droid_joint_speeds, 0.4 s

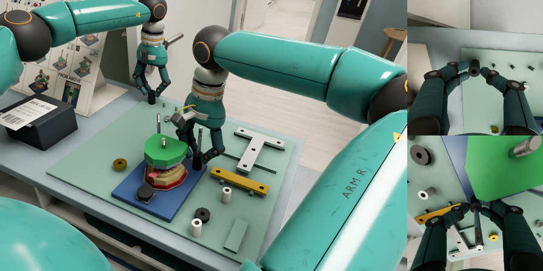R joints 139 55 -91 103 115 -82 0, 466 -48 65, 0 4 -100, 27 96 4, 17, tips 0 -18 145, 12 15 146, -12 17 146. L joints 129 47 -92 47 -73 94 -63, 673 201 52, 1 4 -100, 0 -100 -4, 19, tips 0 18 145, 12 -19 146, -12 -17 147. Torso joints 372. Base. Camera 24 -224 467, 75 29 -60, 41 -91 8

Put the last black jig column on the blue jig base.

[0.23, 0.07, 0.13, -0.20, 0.24, -0.33, -0.17, 0.74, 0.000, -0.014, 0.000, 0.000, 0.018, 0.000, 0.000, 0.015, 0.000, 0.00, 0.00, 0.00, 0.00, 0.00, -0.01, 0.00, 0.88, 0.000, 0.005, 0.000, 0.000, 0.011, 0.003, 0.000, 0.000, 0.000, -0.003, 0.000, 0.000, 0.000]
